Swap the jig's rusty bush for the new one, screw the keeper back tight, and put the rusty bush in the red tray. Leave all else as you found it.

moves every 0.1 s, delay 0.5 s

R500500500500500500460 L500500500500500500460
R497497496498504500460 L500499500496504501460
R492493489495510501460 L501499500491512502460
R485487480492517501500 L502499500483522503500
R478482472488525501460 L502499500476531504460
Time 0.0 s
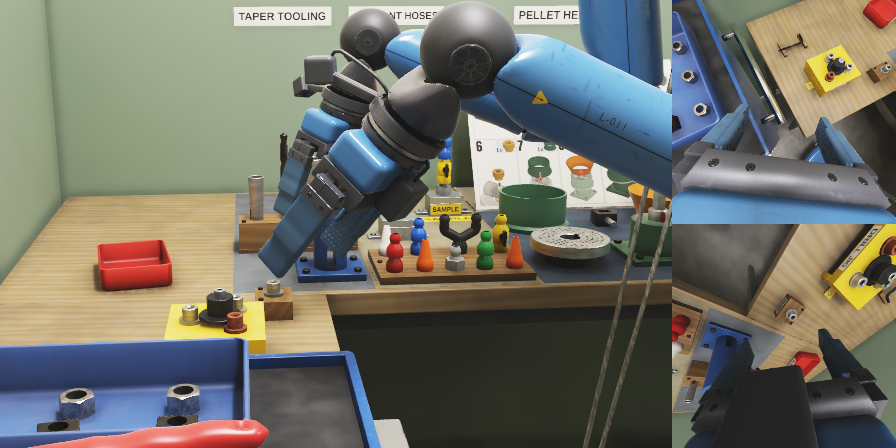C515 R492575540467594504440483422094e588541528 L493561448443579523550510586094e602539435

R472480465485531501462 L503499501471538505460
R468481461482535500500 L503500500469543505460
R466485458480538500500 L503499500469545504473
R466491457480540501500 L504498500470546503500
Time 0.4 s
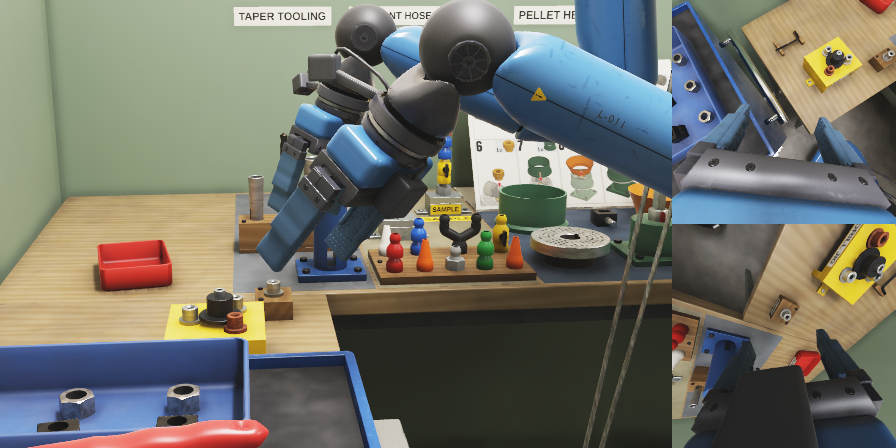C515 R490573537467594503432478430081e586541528 L493561448445580522560520578084e602539435

R468498458481538500500 L504498500471547503500
R470502462482534500500 L504499500471548502500
R476503470485527501500 L504499500472548502500
R483502479489519501500 L504498501473549501500
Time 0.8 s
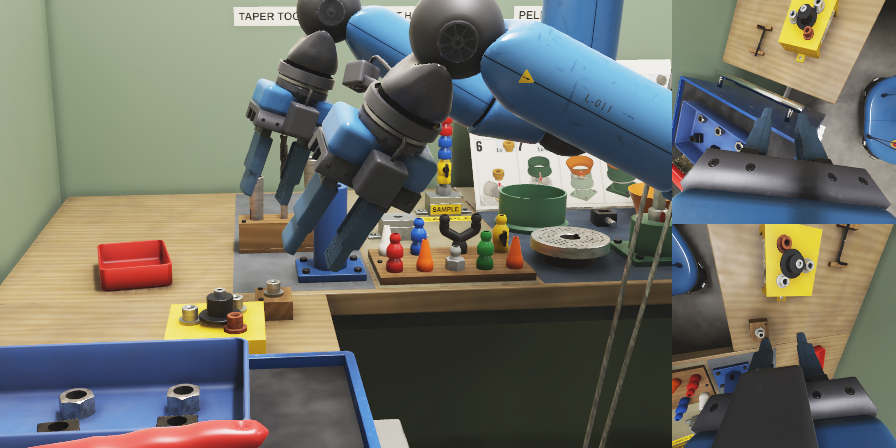C515 R477565521466594497409466476036e572542530 L495560448450585517587547516026e599538436

R491501489493511500500 L504499501474549500500
R497501496 L504500501475550500500
R500500500499501500500 L504501500477550501500
L503502501478551501500
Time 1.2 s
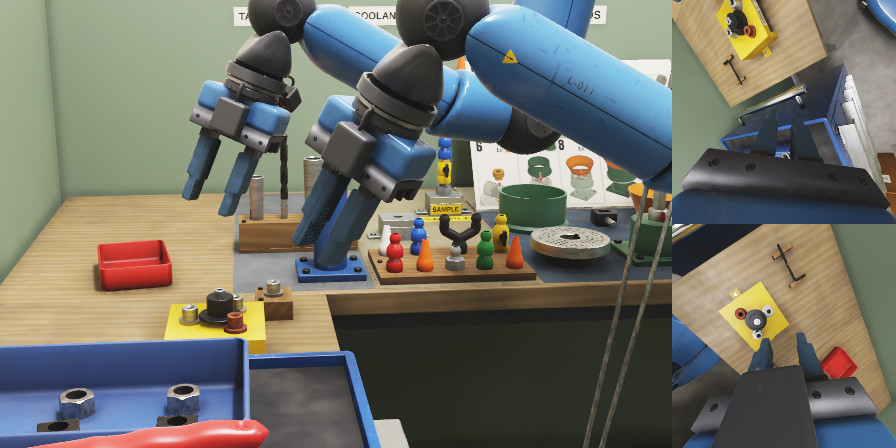C515 R463564504462592492412467536036e558541526 L496560448457589511566540437021e596537437

L503504501478551501500
L503504501478551501500
L503505500479551501500
L503506501480552502500
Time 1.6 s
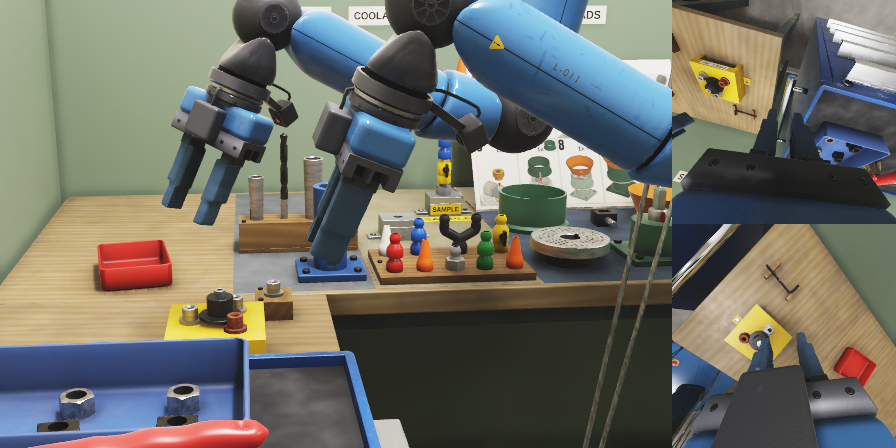C515 R459565499461591489419471550036e554540525 L498560448463593506501507400021e593537438

L503507501481552502500
L503507501481551503500
L502507501480551503500
L502507501480552503500
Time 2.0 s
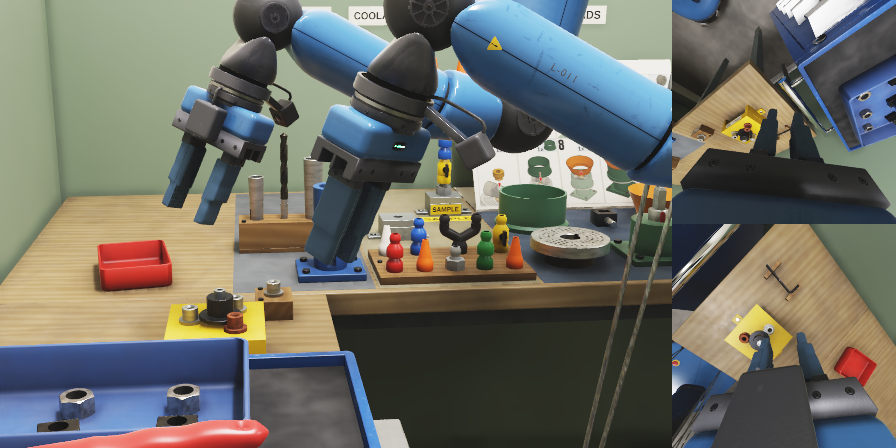C515 R459565499461591489419471550036e554540525 L499561448465594504431477431021e593536438

L502507501480552503500
L503507501480551503500
L503506502481549502500
L502506501482545502500
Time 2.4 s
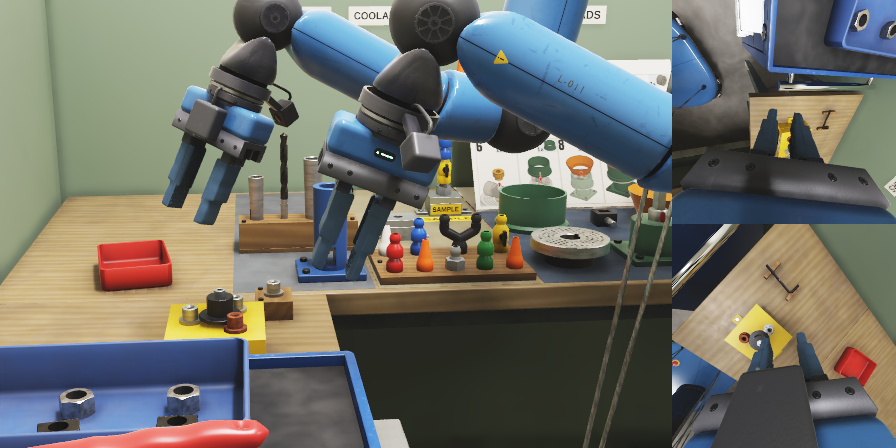C515 R459565499461591489419471550036e555540525 L500565449464593504407464507021e595537438

L502505501486536502500
L502504501490526502500
L501501500494515501500
L500500500
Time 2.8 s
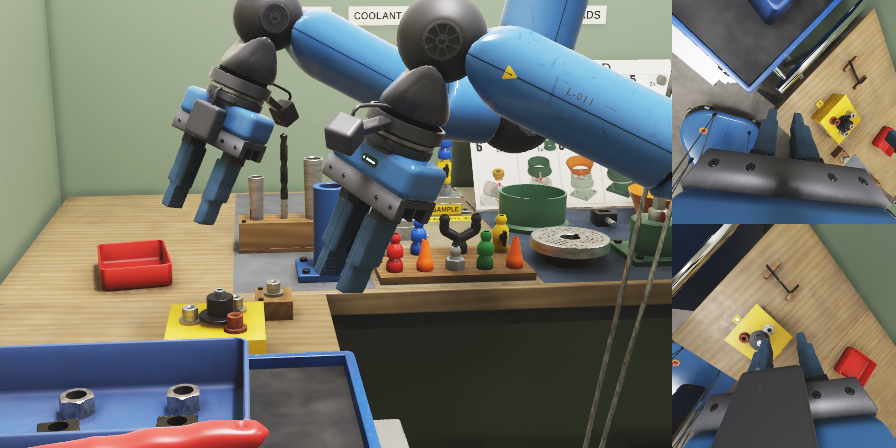C515 R459565499461591489419471550036e555540525 L501568449463593504444475579021e598538438

hold
hold
hold
B502498495
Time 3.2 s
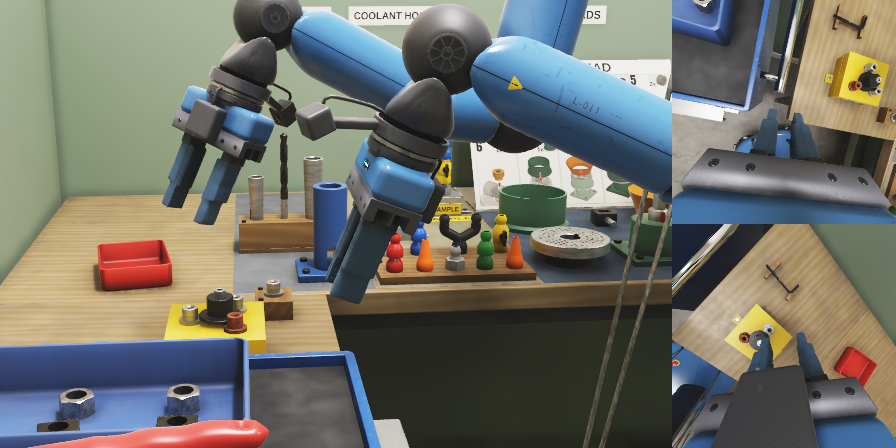C515 R459565499461591489419471550036e555540525 L502570449463593504489491599021e600539438

B507493481
B513486463
B517480449
B520477441
B521476438
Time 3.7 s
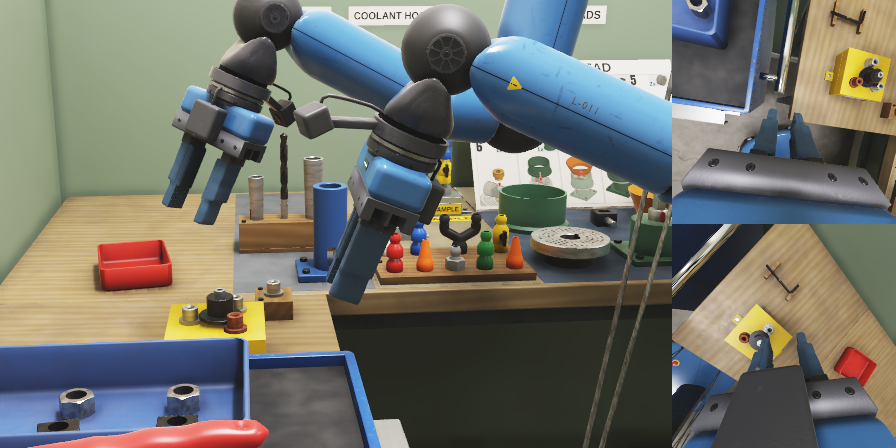C515 R459565500461591489419471550036e555540525 L502570450463593504491492599021e600539438

B520477441
R502498499 B516481451
B510488466
B504495485
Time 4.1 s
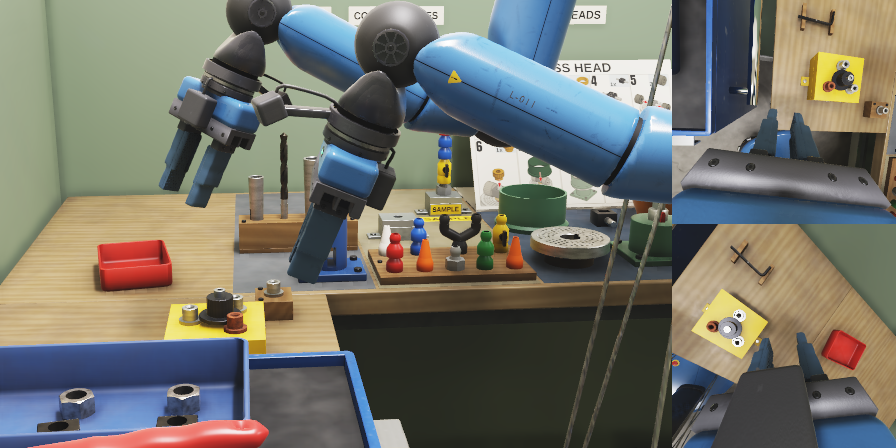C515 R454564521459591495426470560036e551540533 L490570466463593509503492600021e588539442

hold
hold
hold
hold
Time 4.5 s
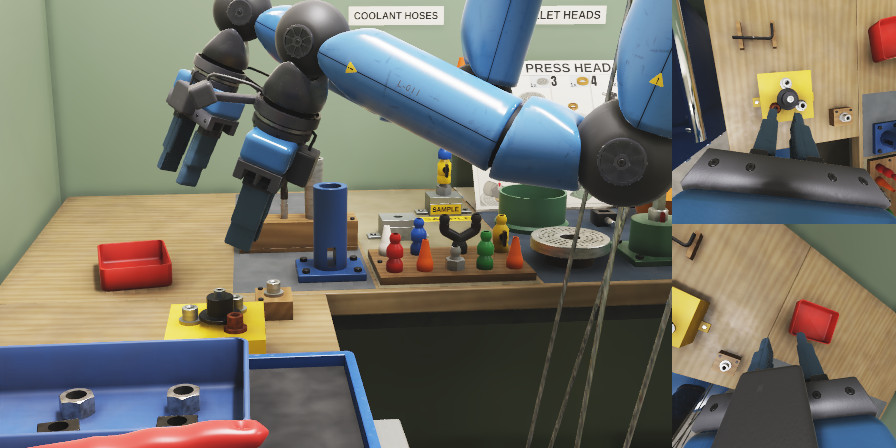C515 R448566554460591501436471572036e547540549 L474570494466593514520492598021e567539453

hold
hold
hold
hold
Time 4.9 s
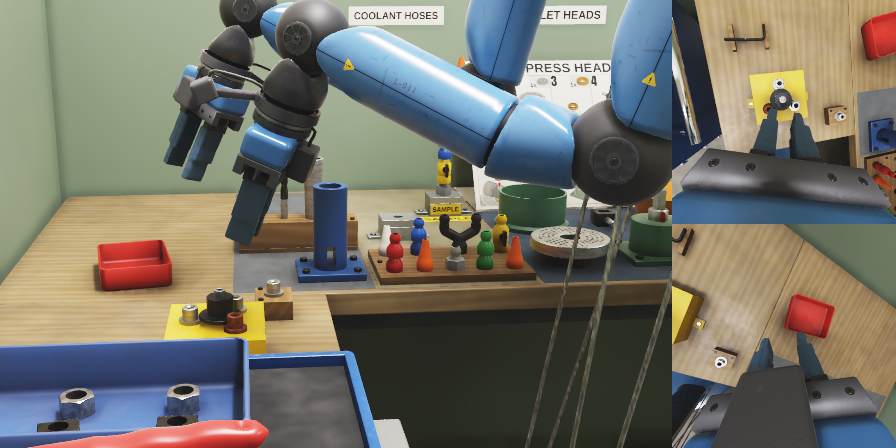C515 R449565555459591502437471572036e547540551 L475570495466593515521492597021e564539455

hold
L497503500498500495500
L493508502496500490500
L489513504493500483500
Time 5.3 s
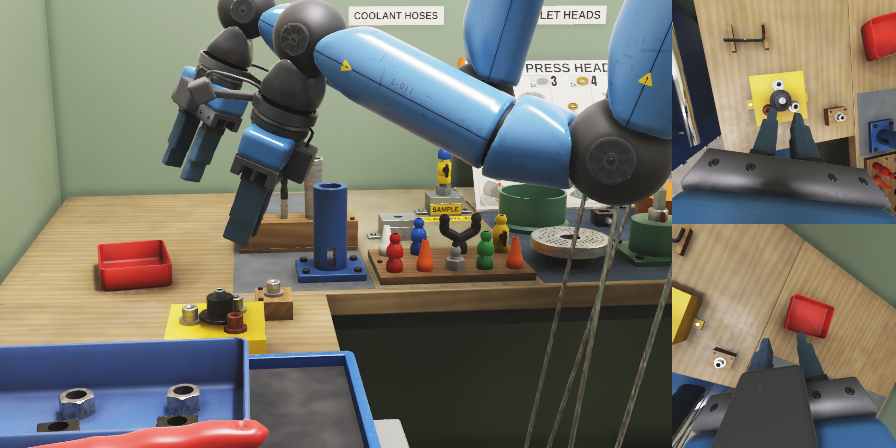C515 R448565556459591501437471572036e547540551 L474570496466593515521492597021e564539455

L487516505491500479500
L488519504492500482500
L493523502495500487500
L498522500497500494500
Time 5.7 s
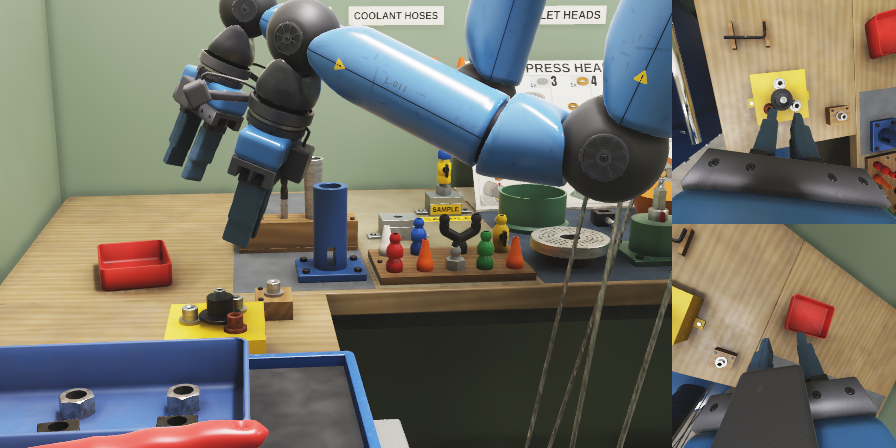C515 R449565555459591502437471572036e547540551 L474571495470595513521493598021e562538456

L500517499
L501514500
L501511500
hold
